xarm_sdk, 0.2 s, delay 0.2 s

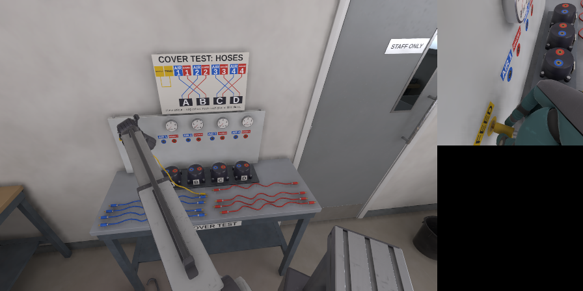R 739 -537 1075, 67 -28 -69, -72 -48 -50, 0, tips 16 37 121, 15 64 122, 7 32 71, -7 29 65, -18 28 65. Base. Head -64 35. Camera -8 90 1696, 35 -74 -58, -90 -43 0
arm.set_servo_cartesian([739.5, -536.7, 1075.1, -144.1, -31.6, -76.9])
arm.set_gripper_position(0)
arm.move_thumb(16.3, 36.7, 121.5)
arm.move_index(15.5, 64.1, 122.5)
arm.move_middle(6.8, 31.9, 71.1)
arm.move_ring(-7.1, 28.6, 65.5)
arm.move_little(-18.4, 28.1, 65.2)
base.move(0.0, 0.0, 0.0)
head.move(-64.3, 35.2)

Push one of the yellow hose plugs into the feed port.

arm.set_servo_cartesian([726.3, -535.1, 1092.8, -144.1, -31.6, -76.9])
arm.set_gripper_position(79)
arm.move_thumb(15.3, 27.7, 121.5)
arm.move_index(15.1, 68.7, 122.8)
arm.move_middle(6.8, 33.9, 81.1)
arm.move_ring(-8.1, 30.6, 74.5)
arm.move_little(-17.4, 31.1, 69.2)
base.move(-0.1, 0.2, 0.0)
